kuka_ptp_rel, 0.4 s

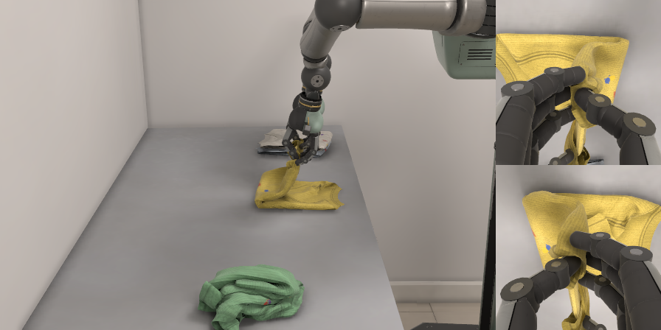R joints 90 22 -108 108 -66 -17 -7, 495 -43 147, 20 9 -97, -98 -1 -21, 1, tips 0 -6 143, 23 2 144, 0 13 147, -23 4 145. L joints 98 27 -119 113 -57 -14 -9, 496 94 149, 21 -9 -97, 98 -1 21, 1, tips 0 5 143, 23 -3 144, 0 -13 148, -23 -5 145. Torso joints 834. Base. Camera 393 1885 763, 13 -93 -33, -99 -12 -3

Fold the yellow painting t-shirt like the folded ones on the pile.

R: PTP_REL {A1 0.03, A2 0.02, A3 0.01, A4 0.15, A5 -0.05, A6 -0.06, A7 0.12}
R: GRIP(0.0)
L: PTP_REL {A1 0.04, A2 0.02, A3 0.00, A4 0.15, A5 -0.04, A6 -0.07, A7 0.10}
L: GRIP(0.0)
SET_base({forward -0.4, left 0.0, turn_left 0.00})
